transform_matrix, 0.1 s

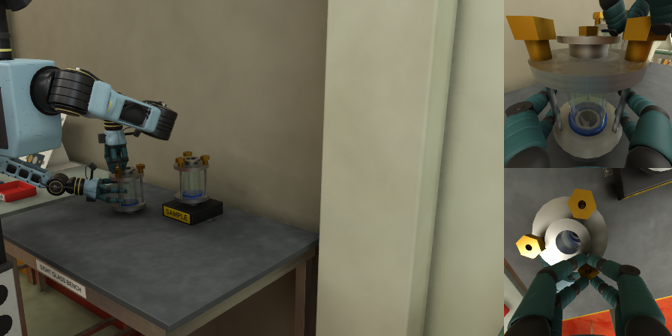R 431 5 172, 0 -1 -100, -46 -89 1, 0, tips 19 -9 131, 19 6 129, -19 10 131, -19 -6 129. L 470 23 74, 61 -77 -17, -79 -62 0, 84, tips 19 49 131, 19 -51 132, -19 -51 132, -19 49 132. Base. Camera -738 -1191 617, 84 48 -27, 50 -87 0
right matrix: 0.889 -0.459 -0.002 0.431 -0.459 -0.889 -0.007 0.005 0.002 0.007 -1.000 0.172; gripper: 0.000; thumb: 0.019 -0.009 0.131; index: 0.019 0.006 0.129; middle: -0.019 0.010 0.131; ring: -0.019 -0.006 0.129
left matrix: 0.103 -0.785 0.611 0.470 -0.130 -0.619 -0.774 0.023 0.986 0.000 -0.166 0.074; gripper: 0.084; thumb: 0.019 0.049 0.131; index: 0.019 -0.051 0.132; middle: -0.019 -0.051 0.132; ring: -0.019 0.049 0.132
base: 0.000 0.000 0.000

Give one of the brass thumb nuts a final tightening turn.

right matrix: 0.811 -0.585 -0.004 0.431 -0.585 -0.811 -0.007 0.005 0.001 0.008 -1.000 0.173; thumb: 0.018 -0.002 0.127; index: 0.019 0.004 0.128; middle: -0.019 -0.001 0.126; ring: -0.019 -0.004 0.128
left matrix: 0.106 -0.782 0.614 0.470 -0.130 -0.623 -0.771 0.022 0.986 0.002 -0.168 0.074; gripper: 0.069; thumb: 0.019 0.030 0.132; index: 0.018 -0.020 0.131; middle: -0.020 -0.022 0.131; ring: -0.019 0.024 0.131
